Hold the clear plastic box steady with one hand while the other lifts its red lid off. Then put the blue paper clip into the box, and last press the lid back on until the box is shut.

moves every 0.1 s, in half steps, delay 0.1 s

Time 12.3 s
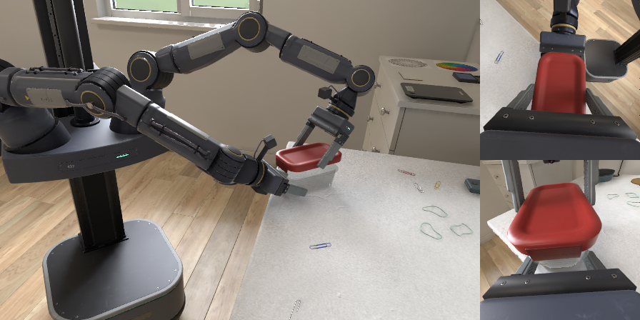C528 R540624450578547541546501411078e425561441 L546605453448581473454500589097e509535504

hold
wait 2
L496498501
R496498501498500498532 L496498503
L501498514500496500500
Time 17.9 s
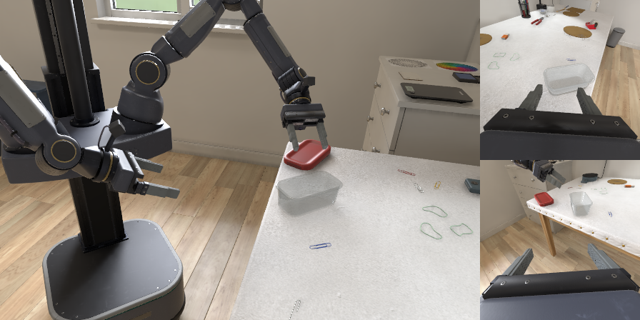C528 R462605421578547541546500411110e370515409 L549600456517552416402501481069e494512534

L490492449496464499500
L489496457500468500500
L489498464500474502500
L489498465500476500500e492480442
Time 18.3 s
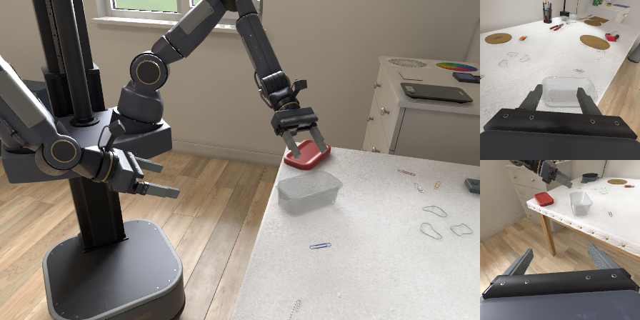C528 R462605421578547541546500411110e370515408 L547599446537550422409500458069e494512535

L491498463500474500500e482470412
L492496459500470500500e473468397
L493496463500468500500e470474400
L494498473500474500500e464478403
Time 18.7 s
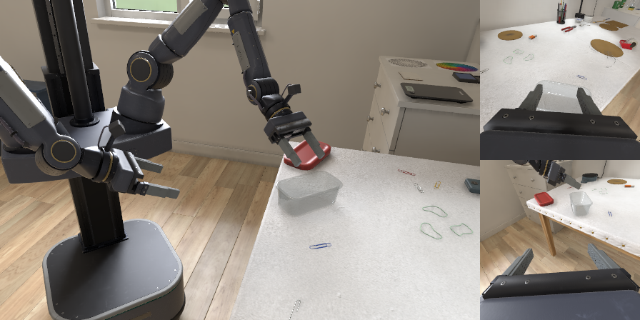C528 R462605421578547541546500411110e370515408 L545599437551550430419499441069e491507520

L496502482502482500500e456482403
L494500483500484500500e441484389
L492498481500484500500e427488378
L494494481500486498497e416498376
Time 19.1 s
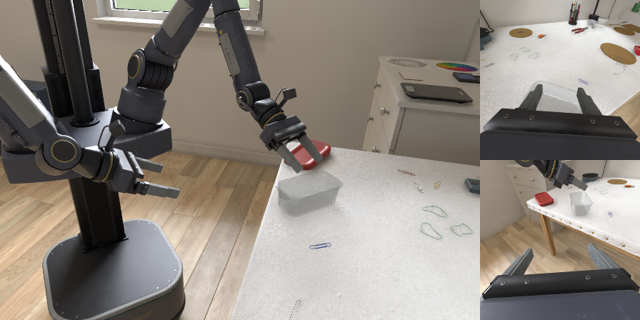C528 R462605421578547541546500411110e370515409 L544600433560551438428499430069e482503499

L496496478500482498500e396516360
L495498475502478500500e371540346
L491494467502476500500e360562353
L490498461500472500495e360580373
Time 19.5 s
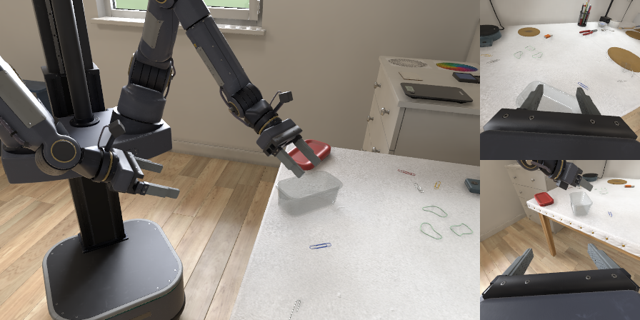C528 R462605421578547541546500411110e370515409 L543600428567551447438500422066e461505471

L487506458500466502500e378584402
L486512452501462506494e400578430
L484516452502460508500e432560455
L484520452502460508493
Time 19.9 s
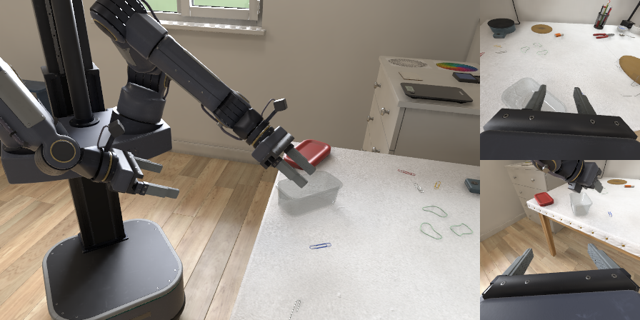C528 R461605421578547541546500411110e370515409 L541601418576554464459498409055e436520450

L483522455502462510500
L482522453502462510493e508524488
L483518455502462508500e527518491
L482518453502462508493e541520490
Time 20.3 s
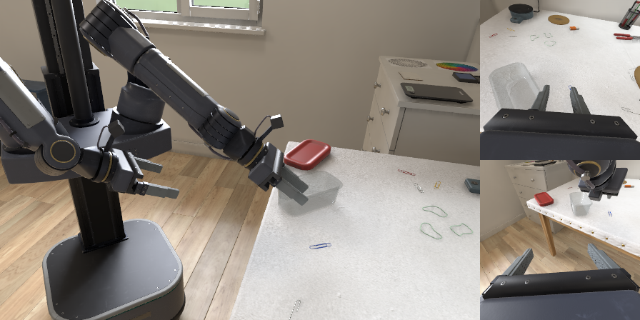C528 R461605421578547541546500411110e370515409 L537605408580559487486497401041e431528446

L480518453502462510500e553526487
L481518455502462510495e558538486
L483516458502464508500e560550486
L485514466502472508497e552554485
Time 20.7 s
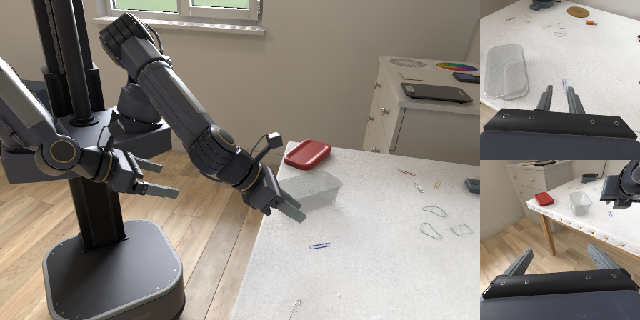C528 R461605421578547541546500411110e370514408 L533609397576564509514499401029e441533444

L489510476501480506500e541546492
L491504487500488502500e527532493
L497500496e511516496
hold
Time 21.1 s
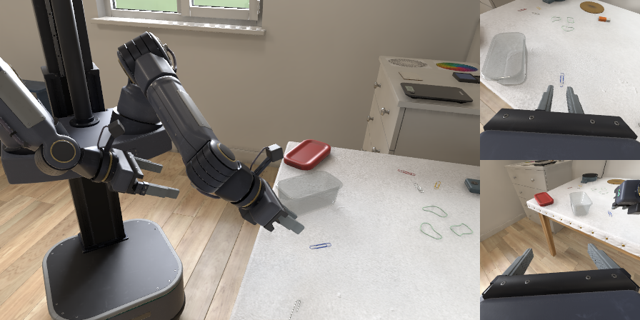C528 R461605421578547541546500411110e370515409 L531611392572566520527500404026e449542442

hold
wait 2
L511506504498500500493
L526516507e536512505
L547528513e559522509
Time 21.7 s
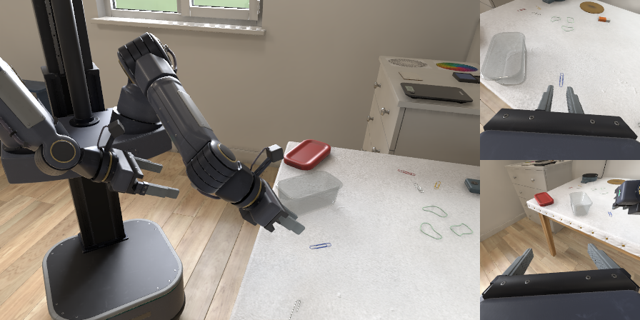C528 R461605421578547541546500411110e370514409 L532612392572567520527500404026e450542441

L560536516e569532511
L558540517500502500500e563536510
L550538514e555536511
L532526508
